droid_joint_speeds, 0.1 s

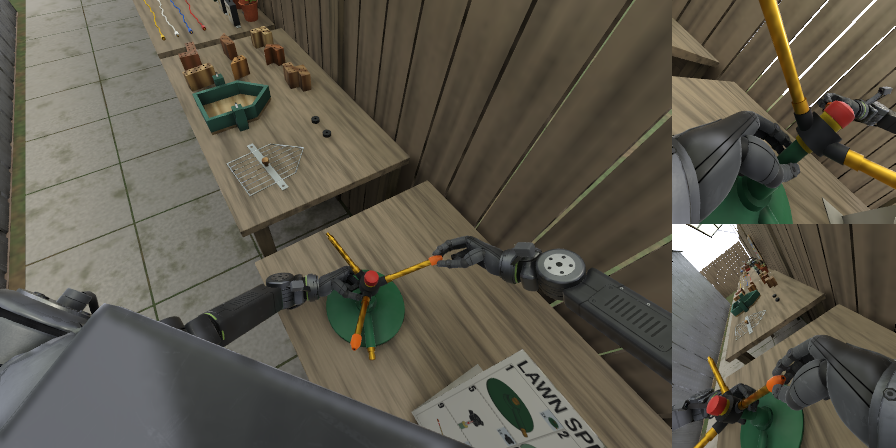R joints 45 49 -78 89 126 -30 10, 467 -88 204, -40 82 -41, 91 29 -31, 7, tips 11 30 103, 21 49 105, 4 50 105, -9 36 47, -18 35 43. L joints 4 20 -33 61 143 -53 -46, 390 38 98, -19 -98 -4, -98 20 -1, 16, tips 14 -25 104, 21 -53 105, 6 -53 105, -9 -36 47, -18 -35 43. Torso joints 912. Base. Camera 122 18 770, 52 19 -83, 33 -94 0

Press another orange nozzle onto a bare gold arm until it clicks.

[-0.01, 0.05, 0.09, -0.05, 0.07, -0.13, -0.08, 1.00, 0.000, 0.000, 0.000, 0.000, 0.000, 0.000, 0.000, 0.000, 0.000, 0.000, 0.000, 0.000, 0.000, 0.000, 0.000, 0.00, -0.01, -0.01, 0.00, -0.01, 0.02, 0.00, 0.99, 0.000, 0.000, 0.000, 0.000, 0.000, 0.000, 0.000, 0.000, 0.000, 0.000, 0.000, 0.000, 0.000, 0.000, 0.000, 0.001, 0.000, 0.000, 0.00]
